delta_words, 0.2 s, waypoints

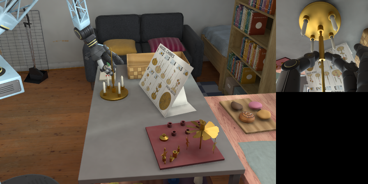R -170 643 1453, 52 85 -11, 32 -8 94, 10, tips 0 -18 175, 30 95 176, 0 15 177, -30 95 176. Camera 798, -1 48 88, 100 2 0

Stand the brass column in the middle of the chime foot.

R down 10 tipnear 1 close 10t500520491i500500500m500471485r500500500
